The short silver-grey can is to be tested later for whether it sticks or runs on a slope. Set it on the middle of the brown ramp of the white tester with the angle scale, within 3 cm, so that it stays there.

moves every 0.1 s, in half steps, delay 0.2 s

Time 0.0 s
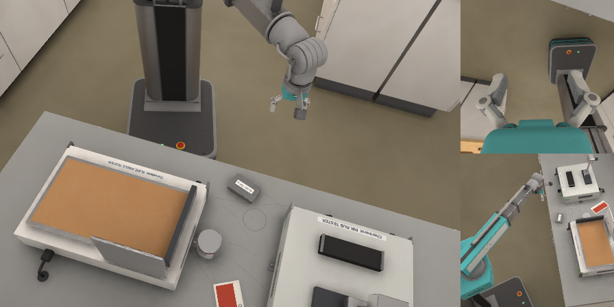C557 R557686407500600500400500494070e542637427

hold
R498500494497504500500
R492500483494510499500
R485500471493516501500
R481498459490522500500
R476498450486528501500
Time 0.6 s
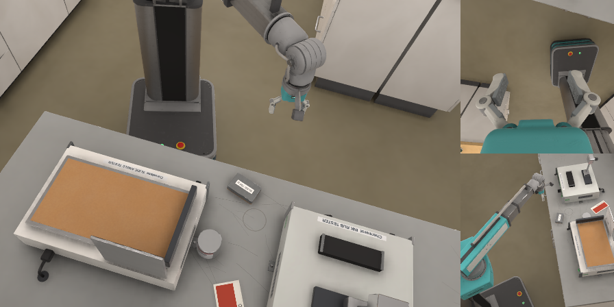C557 R556686404500600497400500499070e541637426

R473498445484532502500
R473496443485532504500
R472496441485532504500
R472494441484532505500
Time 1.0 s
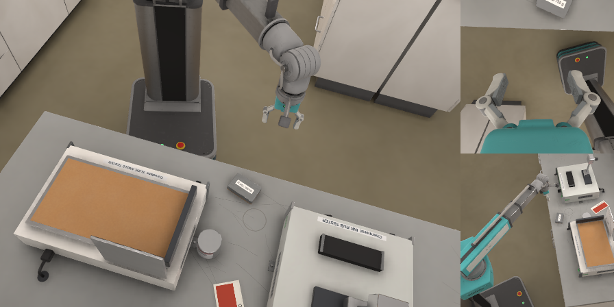C557 R550685393497599487402500520070e538637421

R470494442485532507500
R472492441485532507500
R472492441486532508500
R470490442485532510500
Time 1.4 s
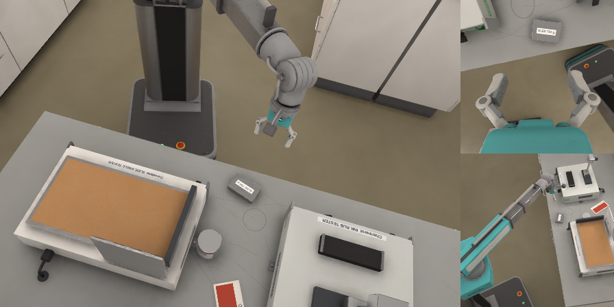C557 R544684380489597478410500544070e537637413

R470490442486532511500
R470490442487532510500
R470488439489532511500
R469486441488532514500
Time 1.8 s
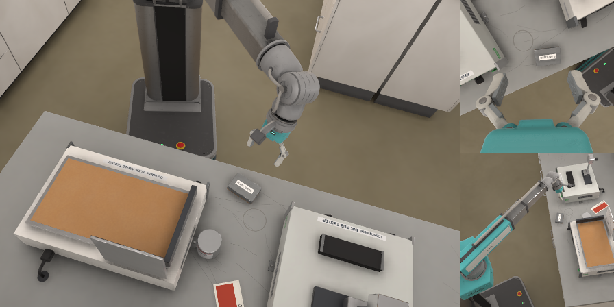C557 R538682367476593472424500565070e537637404

R472486441488532514500
R472486441490532513500
R469486441491530515500
R468484443491530515500
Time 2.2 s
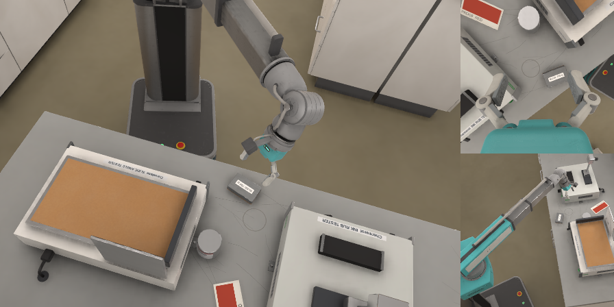C557 R531680353461588472442500581070e538637391

R472484448493528513500
R477486454494524512500
R482488461496520511500
R485490471497516510500
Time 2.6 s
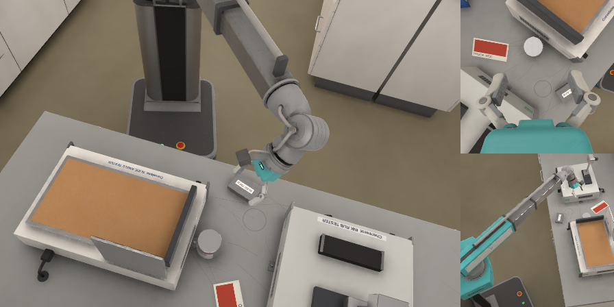C557 R525677341446581477461500592070e540637376

R488492479498512507500
R493496488
R498498497498502501500
hold
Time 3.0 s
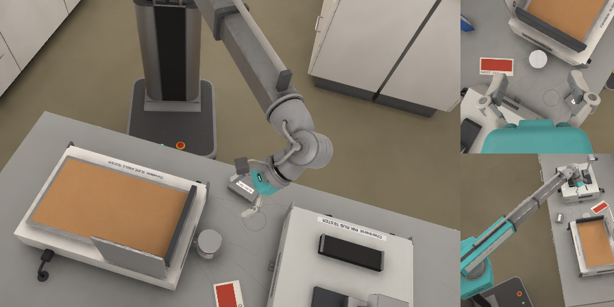C557 R522675335439578482472500596070e541637367

hold
hold
R500502500
R500508500e500508497
R500518500e500518497
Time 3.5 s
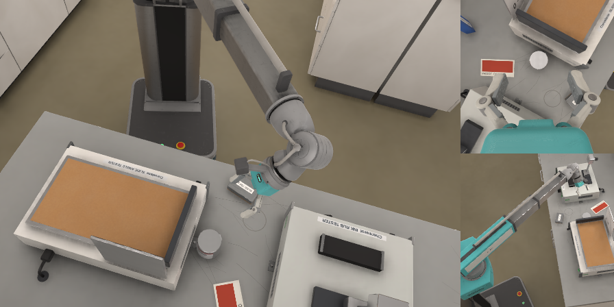C557 R522675335439577482472500596070e540637366

R500526500e500528497
R500534500e500534497
R500542500e499540498
R500550500e498544497
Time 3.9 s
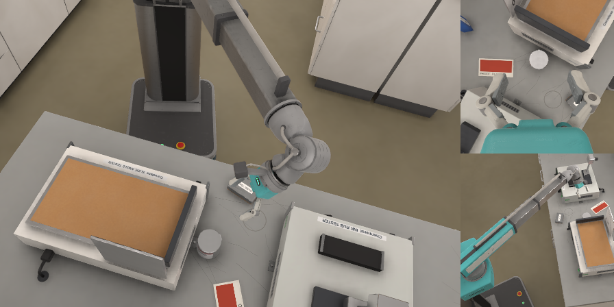C557 R522679335439577482472500596070e540640366

R500558500e495544497
R498556501501500502500e496544498
R498550501e499544498
R500552500e500544500
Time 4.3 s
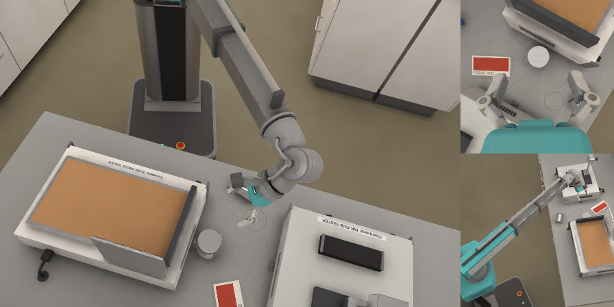C557 R522690335441579482472500596070e540650366

R503552500e500544500
R500550500e500544500
R500550500e500544500
R500550500e500544500
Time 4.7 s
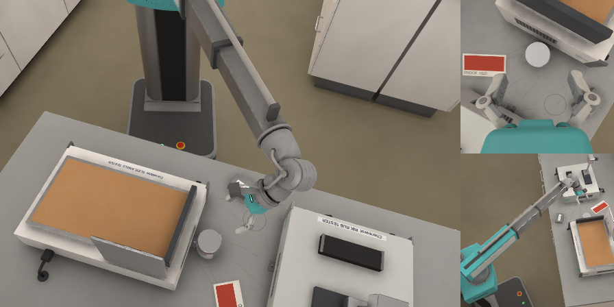C557 R522700335440578483472500596070e540660366

R500550500e500544500
R501550502e498544501
R500550500e498544501
R500554500e497544500
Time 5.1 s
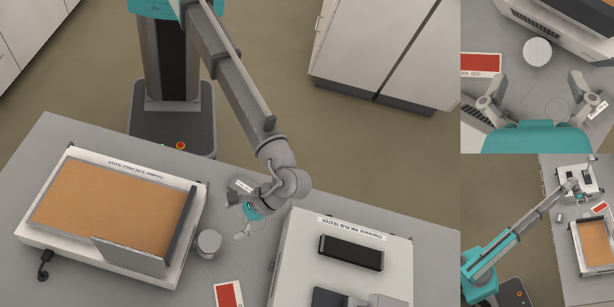C557 R522709335440578483472500596070e540670366

R500552500e497544500
R498550501e498544501
R501552502e498544501
R500552500e500544500
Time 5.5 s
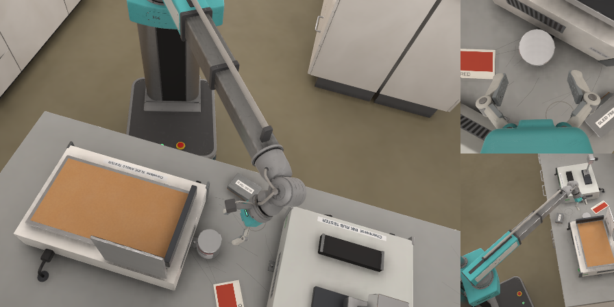C557 R522720335440578483472500596070e540680366

R500552500e500544500
R500552500e500544500
R500552500e500544500
R500550500e500544500
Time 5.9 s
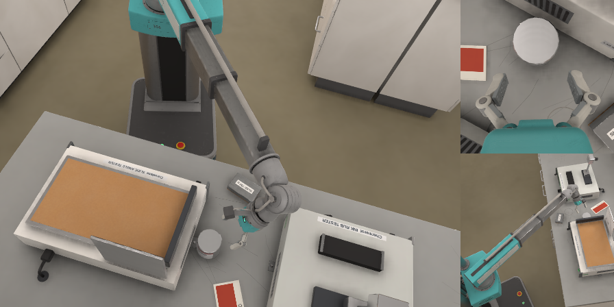C557 R522730335440579483472500596070e540690366

R500548500e501544502
R501540502e504544502
R500532500e504536502
R498520501e500522500
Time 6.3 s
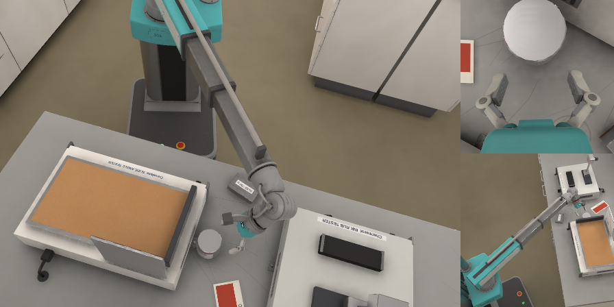C557 R522739335440578483472500596070e540700366

R498508501
hold
hold
R477498493
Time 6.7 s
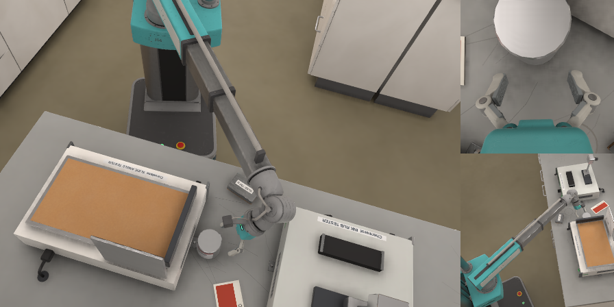C557 R522743335439577482472500596070e540705366

R453498486
R444500483
R448500485
R457498488
R471498492
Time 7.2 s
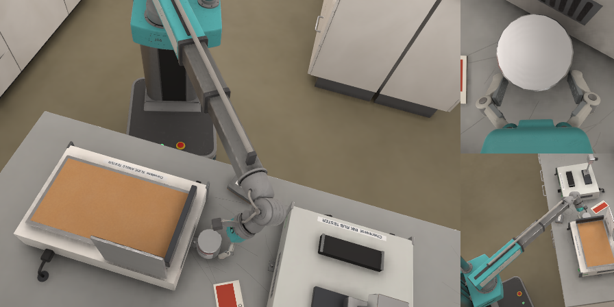C557 R514743332439577483472500596070e533705364

hold
R496498498
R500498500500500500483
hold
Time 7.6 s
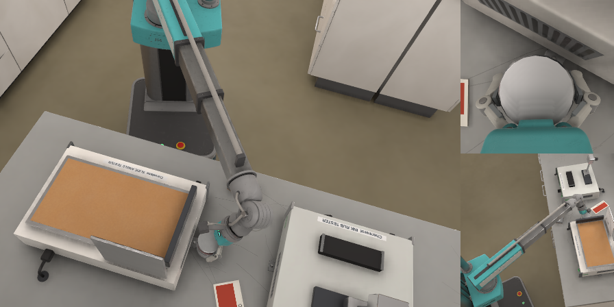C557 R507743330439577483472500596070e527705362

hold
hold
hold
hold
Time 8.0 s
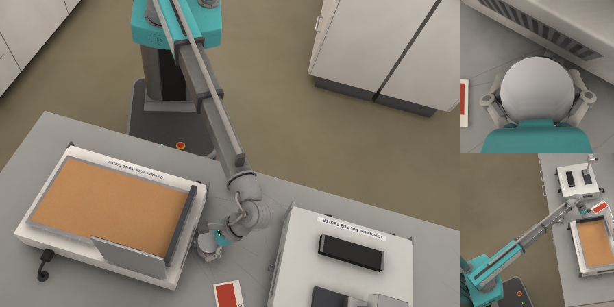C557 R507743330439577482472500596065e527705362

hold
hold
R500498500
R500488500e500488500
R500474500e500476500
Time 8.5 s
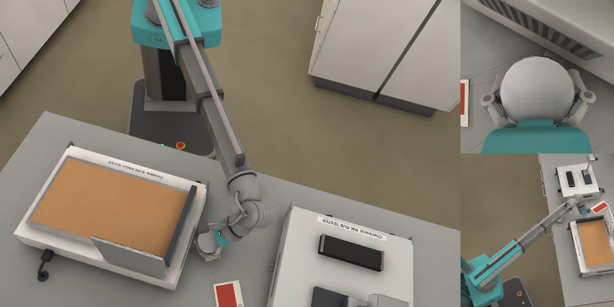C557 R507743330439577482472500596065e527705362

R500462503e500464500
R501452502e504460502
R500442500e506456501
R500440500e506456501
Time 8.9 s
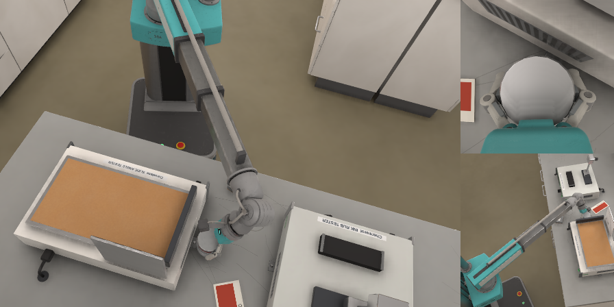C557 R507738330439577483472500596065e527701362

R500446500e503456500
R500446500e501456502
R498448501e500456500
R500446503e501456502
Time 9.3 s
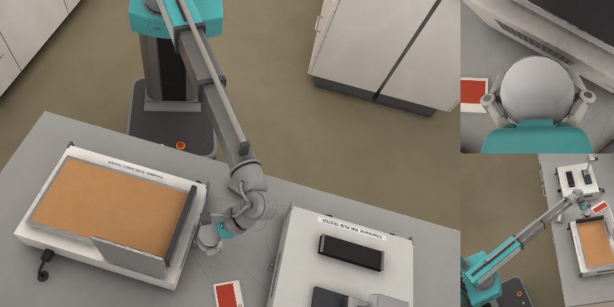C557 R507728330438576482472500596065e528690362

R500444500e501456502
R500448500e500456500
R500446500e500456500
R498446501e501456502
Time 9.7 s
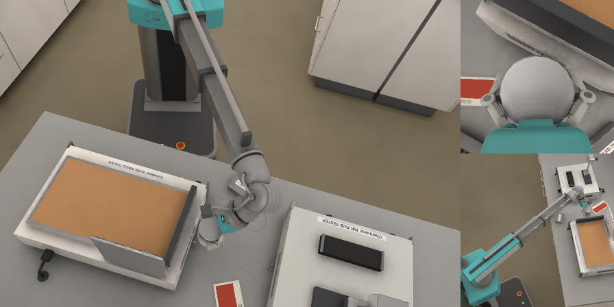C557 R507718330437576482472500596065e528680362

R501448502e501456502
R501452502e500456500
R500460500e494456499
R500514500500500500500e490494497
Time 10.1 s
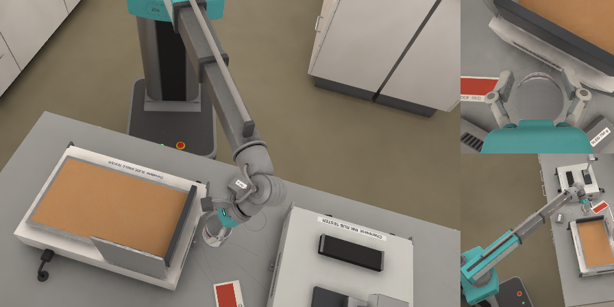C557 R507708330438576482472500596053e528670362

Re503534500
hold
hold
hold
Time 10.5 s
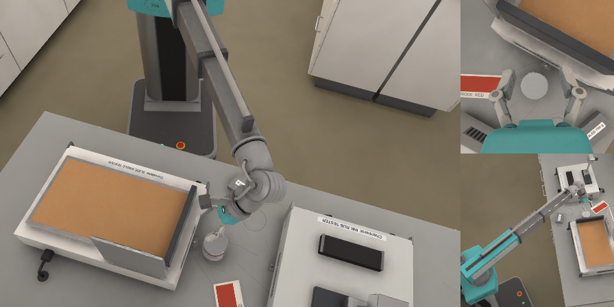C557 R507707330439577482472500596053e527669362

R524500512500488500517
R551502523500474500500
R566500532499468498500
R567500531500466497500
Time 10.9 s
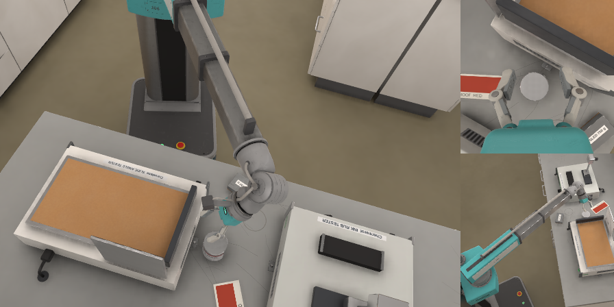C557 R509707331439576480469499595054e529670364

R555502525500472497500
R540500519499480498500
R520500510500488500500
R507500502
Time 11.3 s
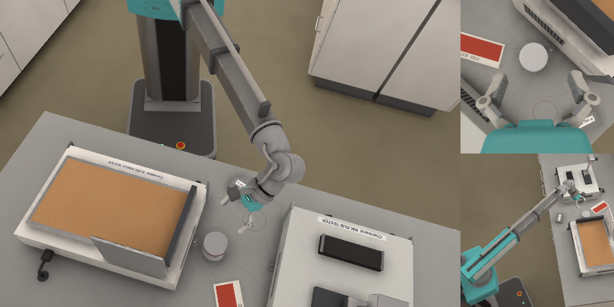C557 R523708338446577466447500585070e538670376

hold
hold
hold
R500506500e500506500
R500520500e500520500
